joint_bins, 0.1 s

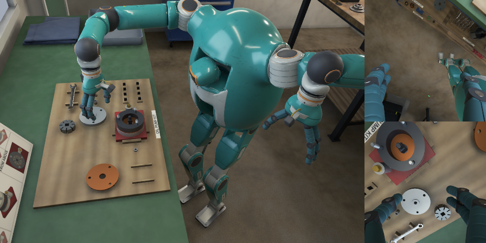R joints 85 52 -59 90 88 -97 29, 511 -169 122, -1 1 -100, 90 43 0, 83, tips 0 -52 145, 12 47 146, -12 48 147. L joints 95 128 -61 134 -57 96 -59, 233 399 265, 1 0 -100, 0 -100 0, 126, tips 0 75 145, 12 -74 147, -12 -74 147. Torso joints 471. Base. Camera 825 577 822, -51 -51 -69, -75 65 7

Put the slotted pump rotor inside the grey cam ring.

127 126 127 113 125 131 101 151 128 128 128 128 125 128 128 126 128 128 128 128 128 128 128 128 255 128 128 128 128 128 128 128 128 128 128 128 128 128
